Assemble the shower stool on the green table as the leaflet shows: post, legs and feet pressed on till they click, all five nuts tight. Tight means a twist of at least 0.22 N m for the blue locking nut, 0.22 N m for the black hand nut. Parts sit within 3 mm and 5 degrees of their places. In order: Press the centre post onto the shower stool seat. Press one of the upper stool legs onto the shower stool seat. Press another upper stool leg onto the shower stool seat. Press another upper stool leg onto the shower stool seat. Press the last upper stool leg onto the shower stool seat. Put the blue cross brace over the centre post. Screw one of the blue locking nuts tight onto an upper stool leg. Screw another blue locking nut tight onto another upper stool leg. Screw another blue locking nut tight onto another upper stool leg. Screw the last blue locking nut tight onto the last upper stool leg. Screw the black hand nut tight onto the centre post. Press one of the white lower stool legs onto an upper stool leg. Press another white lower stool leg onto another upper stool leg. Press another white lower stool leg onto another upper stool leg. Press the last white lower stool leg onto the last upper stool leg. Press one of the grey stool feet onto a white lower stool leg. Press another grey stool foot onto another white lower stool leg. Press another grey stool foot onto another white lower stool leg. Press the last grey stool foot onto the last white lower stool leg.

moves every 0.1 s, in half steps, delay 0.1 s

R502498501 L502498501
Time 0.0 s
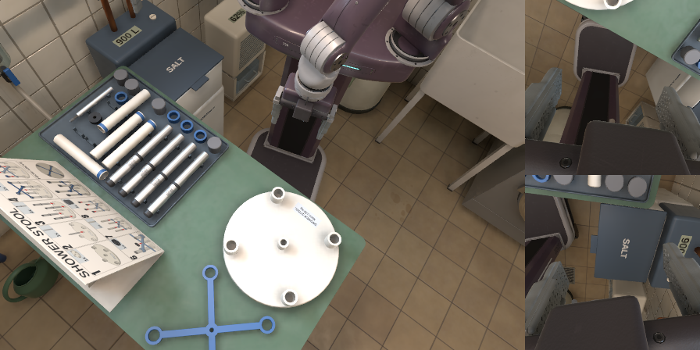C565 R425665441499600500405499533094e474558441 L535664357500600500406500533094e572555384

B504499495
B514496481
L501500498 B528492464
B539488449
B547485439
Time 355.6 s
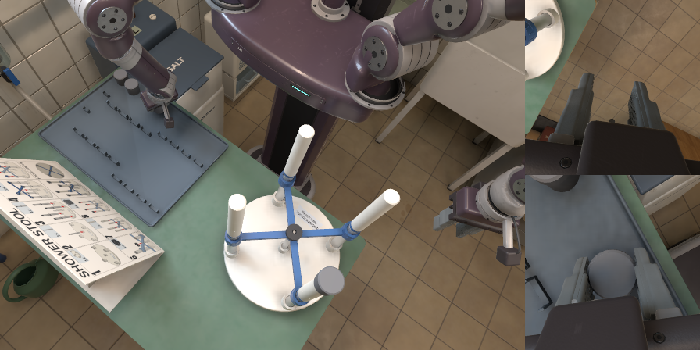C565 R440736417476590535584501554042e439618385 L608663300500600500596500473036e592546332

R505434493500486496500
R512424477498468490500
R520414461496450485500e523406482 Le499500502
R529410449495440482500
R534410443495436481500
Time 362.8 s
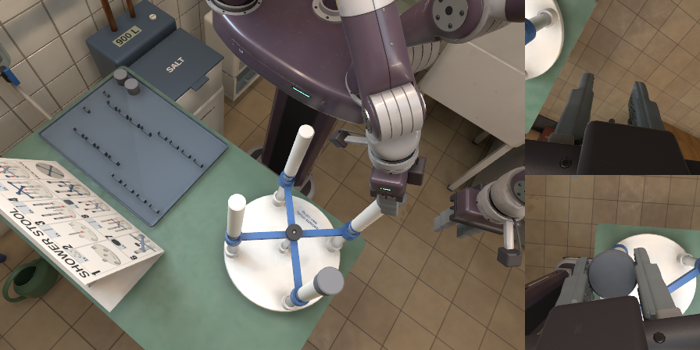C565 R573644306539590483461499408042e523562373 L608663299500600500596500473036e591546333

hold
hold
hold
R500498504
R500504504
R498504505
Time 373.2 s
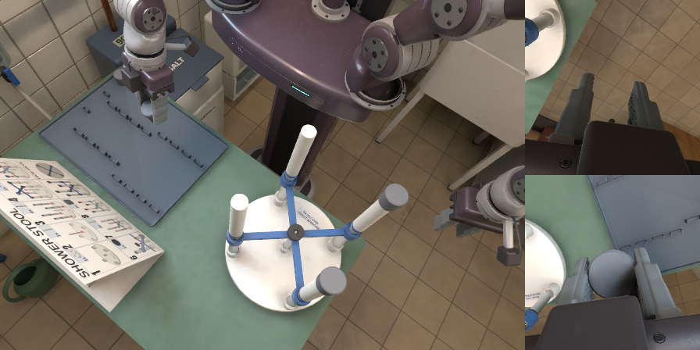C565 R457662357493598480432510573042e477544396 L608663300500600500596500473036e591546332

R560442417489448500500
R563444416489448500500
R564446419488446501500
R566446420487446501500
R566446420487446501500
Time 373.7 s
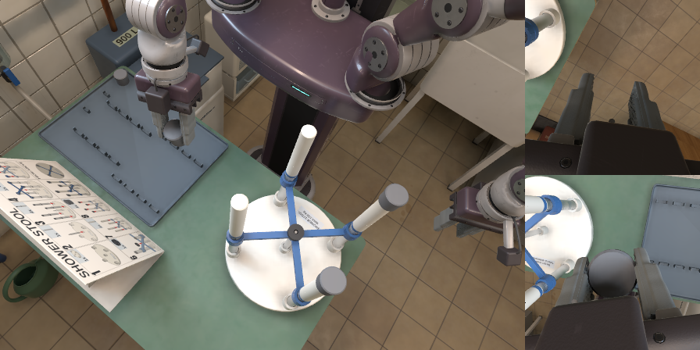C565 R475646333504595470405513528042e486541397 L608663300500600500596500473036e591546332

R569448419486444502500
R570452420486442502500
R570456420484438502500
R572462420483430504500
R566474429484428506500
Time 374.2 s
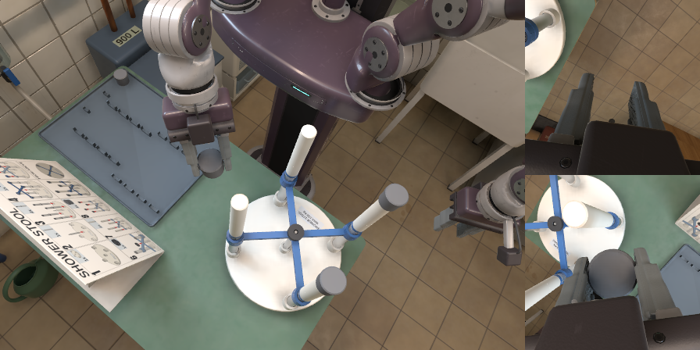C565 R493634312518592465404510475042e491543391 L608663300500600500596500473036e591546332

R555492445486428507500
R538506464487438505500
R519514482489452504500
R506512496494470504500
hold
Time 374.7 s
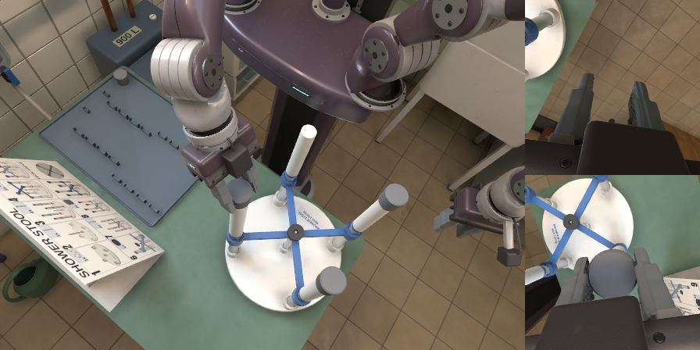C565 R503634301531590470431500428042e492549380 L608663299500600500596500473036e591546332

hold
hold
hold
hold
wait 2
R498498505
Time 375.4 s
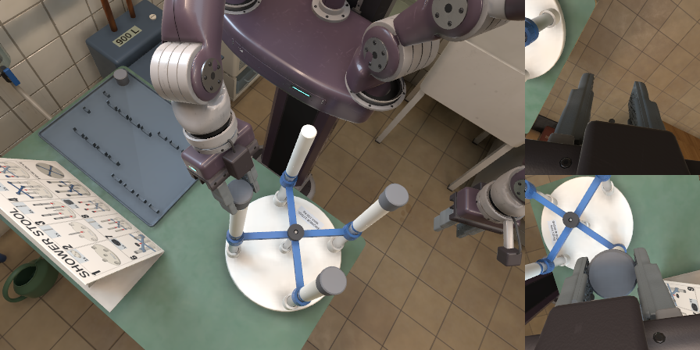C565 R503634301531590470432499426042e492550379 L608663299500600500596500473036e591546332

hold
hold
hold
R503504503
R507512503
R505516504
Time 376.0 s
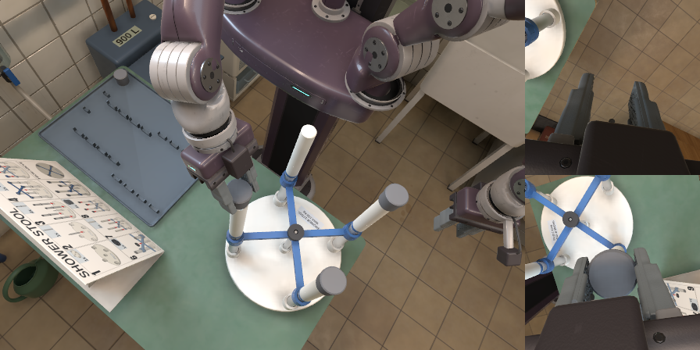C565 R503635301531590470432499426042e492550379 L608663299500600500596500473036e591546332

R503518503
R499524502
R498528504
R498526504
R500522504
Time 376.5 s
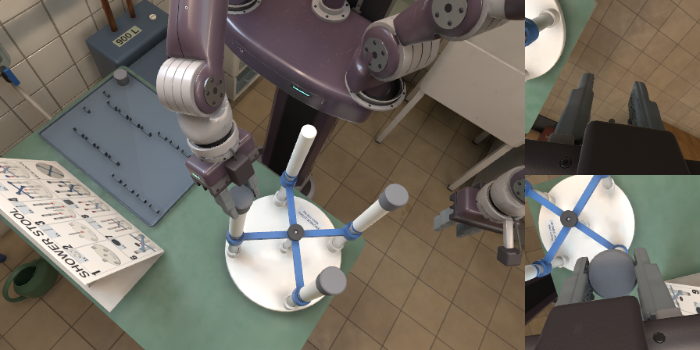C565 R504641301531590471432499426042e492552377 L608663300500600500596500473036e591546332

R500518504499500502500
R498516504501500503500
R498522505
R498528505504500502500
R498528504
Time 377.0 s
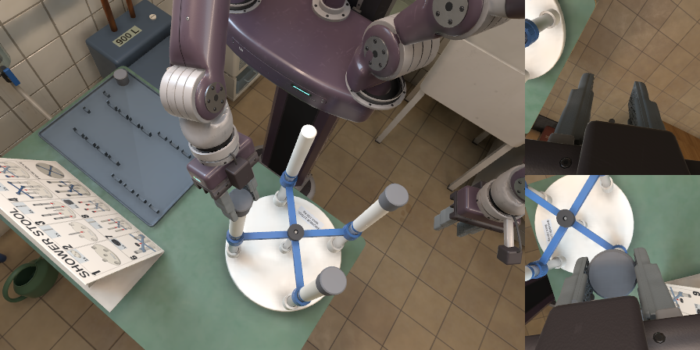C565 R504644301530590470432498426042e491553375 L609663300500600500596500473036e591546332

hold
R498528504505500502500
hold
hold
R500514504503500499500
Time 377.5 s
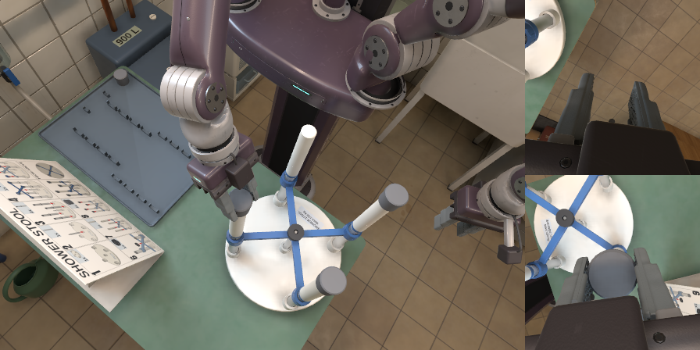C565 R504644301530591470432498426042e492554375 L609663300500600500596500473036e592546332

R500502504501500498500
R501492503
R501486503
R500484504
hold
